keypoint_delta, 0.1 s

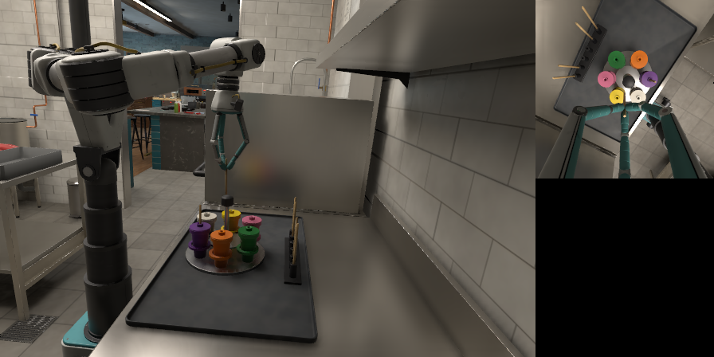R -102 209 871, 1 100 0, -100 1 6, 3, tips 0 -8 199, 6 4 200, -8 5 200. Base. Camera 462, 2 26 96, 100 -6 0

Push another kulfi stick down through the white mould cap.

R458503499493500500502500500t500502499i497498498m503498499
